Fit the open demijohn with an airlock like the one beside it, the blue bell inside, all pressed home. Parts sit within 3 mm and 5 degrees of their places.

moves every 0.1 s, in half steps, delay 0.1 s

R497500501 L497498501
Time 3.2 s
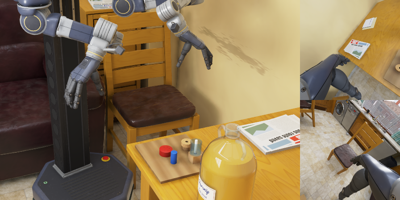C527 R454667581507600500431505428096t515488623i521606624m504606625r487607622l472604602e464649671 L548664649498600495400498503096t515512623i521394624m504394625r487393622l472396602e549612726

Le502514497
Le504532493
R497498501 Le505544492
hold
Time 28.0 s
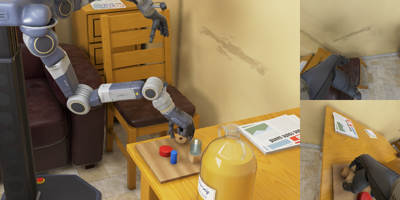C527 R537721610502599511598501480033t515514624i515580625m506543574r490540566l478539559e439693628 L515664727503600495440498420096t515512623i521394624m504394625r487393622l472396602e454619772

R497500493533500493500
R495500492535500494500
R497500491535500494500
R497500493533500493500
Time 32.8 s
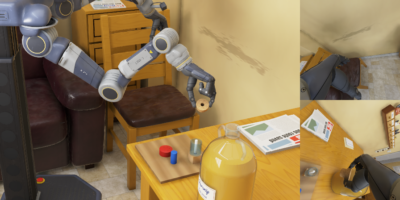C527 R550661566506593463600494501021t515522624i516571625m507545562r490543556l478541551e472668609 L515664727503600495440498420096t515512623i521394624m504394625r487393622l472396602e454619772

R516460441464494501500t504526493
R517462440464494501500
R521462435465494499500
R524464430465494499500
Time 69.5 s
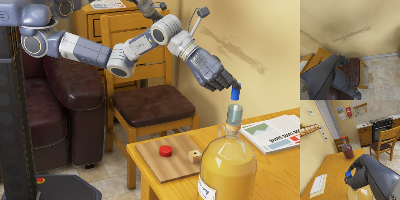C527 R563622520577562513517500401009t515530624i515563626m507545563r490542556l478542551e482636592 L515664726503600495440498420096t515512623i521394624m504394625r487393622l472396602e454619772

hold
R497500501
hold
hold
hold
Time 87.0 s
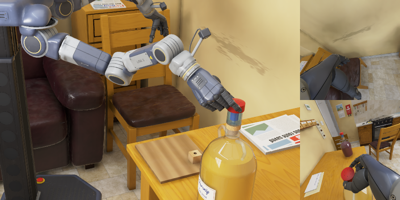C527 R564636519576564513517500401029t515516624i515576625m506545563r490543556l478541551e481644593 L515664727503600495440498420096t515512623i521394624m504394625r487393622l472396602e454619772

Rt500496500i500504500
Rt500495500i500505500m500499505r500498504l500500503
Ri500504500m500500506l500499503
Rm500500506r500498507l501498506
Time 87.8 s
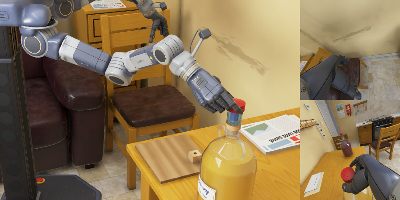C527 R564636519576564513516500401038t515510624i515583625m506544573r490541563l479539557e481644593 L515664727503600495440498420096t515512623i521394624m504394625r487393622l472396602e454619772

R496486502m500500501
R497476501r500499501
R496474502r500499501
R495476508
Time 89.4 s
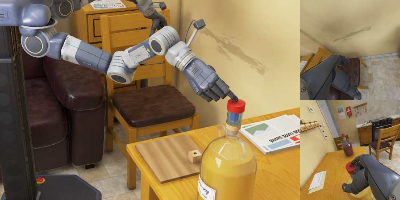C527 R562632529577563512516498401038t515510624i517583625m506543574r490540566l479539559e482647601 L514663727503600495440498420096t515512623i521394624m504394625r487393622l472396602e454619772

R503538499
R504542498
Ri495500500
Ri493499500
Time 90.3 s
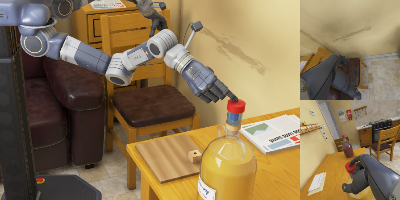C527 R561633529578561510516495401039t515510624i519584626m506543574r490540566l479539559e481650602 L514664727503600495440498420096t515512623i521394624m504394625r487393622l472396602e454619772

R507550497
R507554497i490498499
R508554495
hold
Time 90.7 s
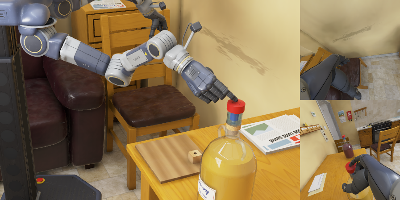C527 R561633529579560509516494401039t515510624i519584626m506543574r490540566l479539559e481651602 L514663727503600495440498420096t515512623i521394624m504394625r487393622l472396602e454619772

Ri489497499
hold
R506552494t500495500i487502498
R506542494t500487500i484512497
R506530494t500483500i483519495
R504510491i484520494
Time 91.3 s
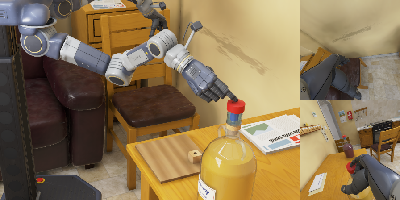C527 R562633530579561509517494402049t515501624i514587626m506543574r490540566l479539559e481651602 L514664727503600495440498420096t515512623i521394624m504394625r487393622l472396602e454619772

R500494488i487517494
R493480493i490510495
R482464512i494500499
R467464536i502496502
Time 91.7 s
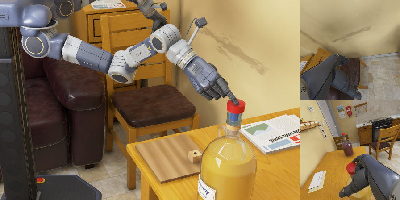C527 R562630529576564512516500401068t515492624i510606622m506543574r490540566l479539559e482646601 L515664726503600496440498420096t515512623i521394624m504394625r487393622l472396602e454619772

R456476553i504496503
R451492561i504497502
R450502563i503499501
R453506558
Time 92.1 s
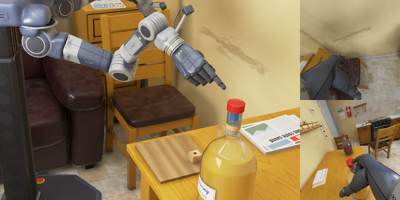C527 R552626541576564512516500401066t515492624i514602625m506543574r490540566l479539559e482648608 L515663727503600495440498420096t515512623i521394624m504394625r487393622l472396602e454619772

R458506551e489524543
R464506541e491518537
R471504531
R480504520
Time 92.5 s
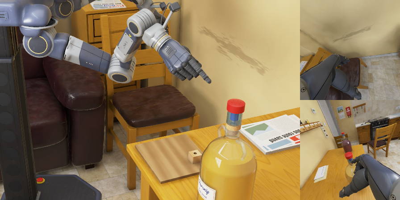C527 R544627552576564512516500401065t515492624i515602625m506543574r490540566l479539559e480654617 L515664727503600495440498420096t515512623i521394624m504394625r487393622l472396602e454619772

R490500512
R494500506
hold
hold
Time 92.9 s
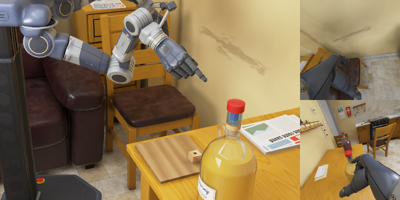C527 R542627554576564513516500401065t515492624i515602625m506543574r490540566l479539559e479655620 L515663727503600495440498420096t515512623i521394624m504394625r487393622l472396602e454619772

hold
hold
hold
hold
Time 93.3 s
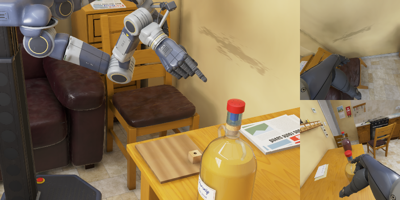C527 R542628554576564513517500401065t515492624i515602625m506543574r490540566l479539559e479655620 L515663727503600495440498420096t515512623i521394624m504394625r487393622l472396602e454619772

R498498499
hold
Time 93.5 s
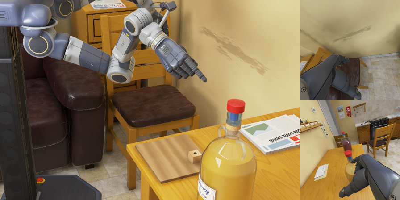C527 R542628554576564513517500401065t515492624i515602625m506543574r490540566l479539559e479655620 L515664727503600495440498420096t515512623i521394624m504394625r487393622l472396602e454619772

hold
R497500498
done
